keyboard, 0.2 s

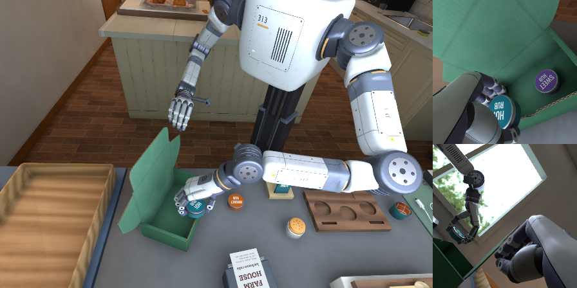R -78 520 597, -14 47 -87, 22 -85 -49, 0, tips 14 39 123, 21 48 125, 4 50 125, -12 51 122, -28 53 109. L -8 579 324, -7 98 -21, 99 3 -16, 47, tips 15 -17 124, 21 -78 125, 3 -80 125, -12 -74 121, -28 -75 109. Base. Camera 696, 6 70 71, 100 -8 0

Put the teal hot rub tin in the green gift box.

R> d3 f1 s2 q1 l5 L> a35 f24 w4 e2 x15 thumb -2 0 1
